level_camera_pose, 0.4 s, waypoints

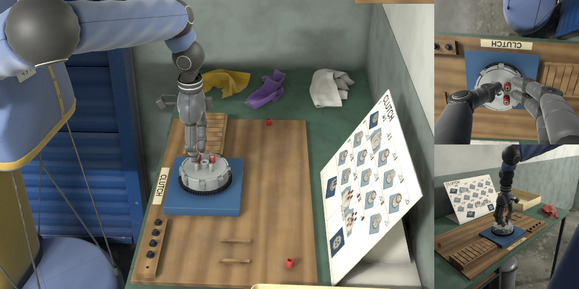R -82 880 1297, 1 100 0, 8 0 100, 17, tips 0 -21 176, 15 18 177, -15 20 178. Base. Camera 1805, -2 56 83, 100 3 0
R480720574501600500508500600017t500500500i500500500m500500500 B500500500

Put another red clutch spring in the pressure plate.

R479719574501600500508500600018i500501500m500499500
